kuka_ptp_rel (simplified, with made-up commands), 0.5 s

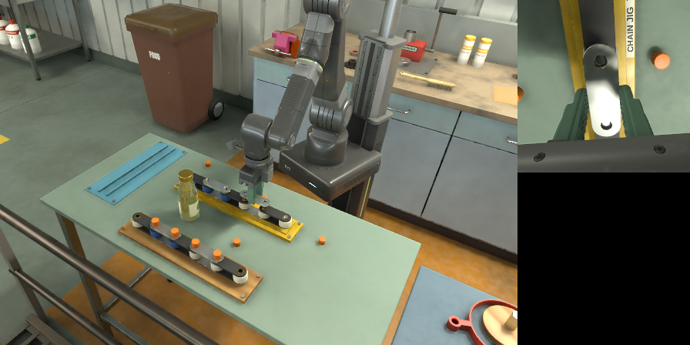R joints -21 30 106 0 44 92, 447 75 939, 0 -1 -100, -95 -32 0, 30. Torso joints 478. Base. Camera 1015 736 1689, -52 -60 -61, -77 64 3

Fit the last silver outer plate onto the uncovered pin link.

PTP_REL {A1 -0.01, A2 2.02, A3 0.58, A4 -0.01, A5 -2.60, A6 0.03}
GRIP(0.4)
